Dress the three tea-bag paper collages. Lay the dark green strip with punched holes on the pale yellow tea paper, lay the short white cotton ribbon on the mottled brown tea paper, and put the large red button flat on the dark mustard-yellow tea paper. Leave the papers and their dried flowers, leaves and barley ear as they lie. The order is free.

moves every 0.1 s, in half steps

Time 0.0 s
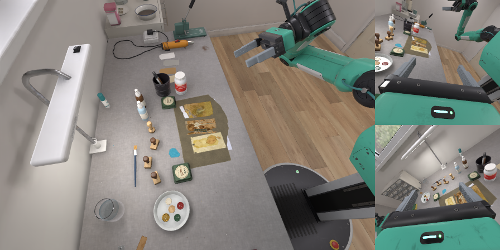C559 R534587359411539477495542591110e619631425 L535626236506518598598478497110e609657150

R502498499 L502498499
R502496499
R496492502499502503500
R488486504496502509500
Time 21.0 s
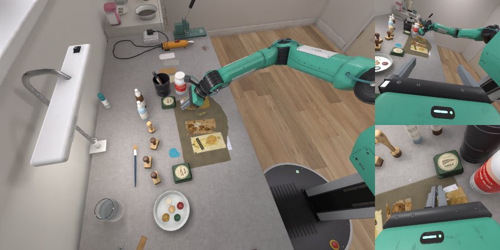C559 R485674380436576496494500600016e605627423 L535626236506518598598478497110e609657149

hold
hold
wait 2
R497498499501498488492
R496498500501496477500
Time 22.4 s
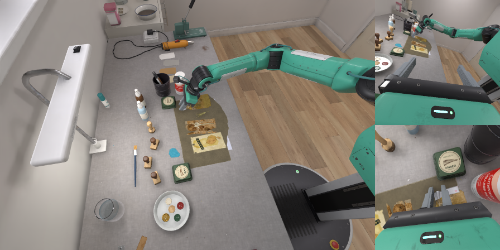C559 R482675380453588496491500600014e595630418 L535626236506518598598478497110e609657149

hold
hold
R502498499
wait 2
R502490499
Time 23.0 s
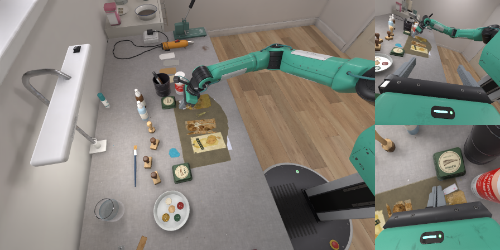C559 R482675380453588496491500600001e595630418 L535626236506518598598478497110e609657149

R499482498
R500478500
R502478499
R503476501
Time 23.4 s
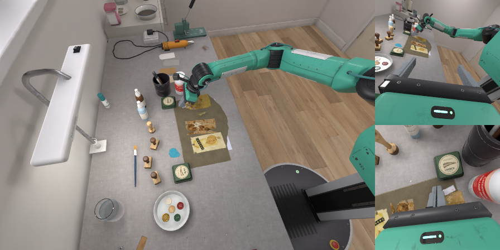C559 R482671380453588496491500600001e595629418 L535626236506518598598478497110e609657149

R501476502
hold
R502494499
hold
hold
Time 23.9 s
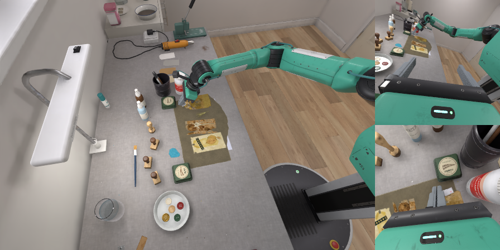C559 R482668381453588496491500600001e595628418 L535626236506518598598478497110e609657149

R507478487
R512460471
R516460449500502500500
R520472431500504500500
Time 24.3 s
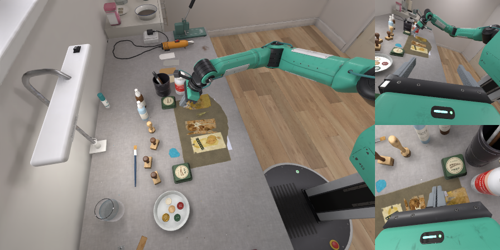C559 R485662373453588496492500600001e593627418 L535626236506518598598478497110e609657149

R522486421500504500500
R522494421500506500500
R519498433
R515498451500502500500
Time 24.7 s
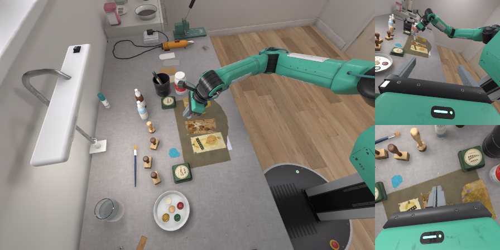C559 R488661358453588498495500600001e589631414 L535626236507518598598478497110e609657149

R509498475500502500500
hold
hold
hold
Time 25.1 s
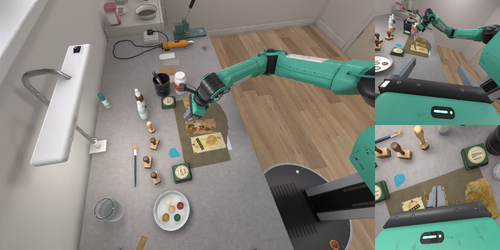C559 R489661355453588498496500600001e588632412 L535626236507518598598478497110e609657149

hold
hold
hold
R492502497500496500500
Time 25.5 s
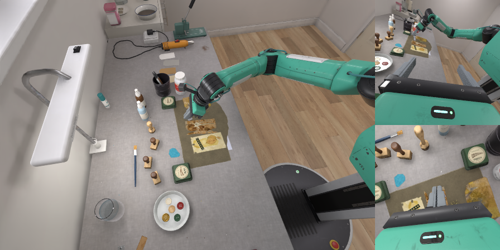C559 R489661355453588498496500600001e588632412 L535626236506518598598478497110e609657149

R484508495500492500500
R491516487
R504520478
R509524475
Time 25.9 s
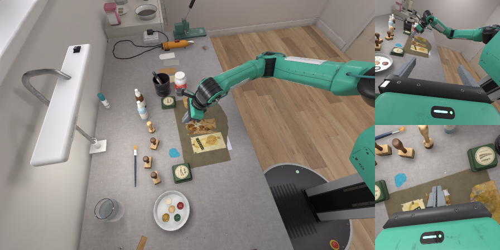C559 R487664353453588496493500600001e586634410 L535626236506518598598478497110e609657149

R510526477
R510526477
R511526478
R511522483
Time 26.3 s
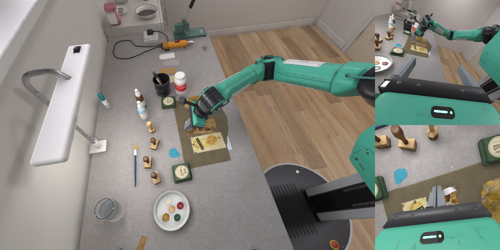C559 R489671348453588496493500600001e586637409 L535626236507518598598478497110e609657149

R507518487
R506514490
R505510493
R503504496
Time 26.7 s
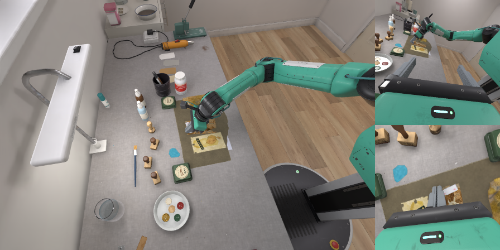C559 R491674345453588496493500600001e587639408 L535626236506518598598478497110e609657149

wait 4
R503498501
R501498502
hold
hold
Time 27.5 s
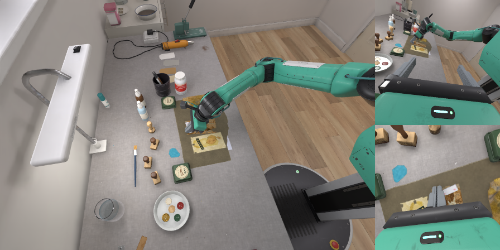C559 R490675345453588496493500600001e587639408 L535626236506518598598478497110e609657149

hold
R504498500
R507498501500500500529
R506498499
hold
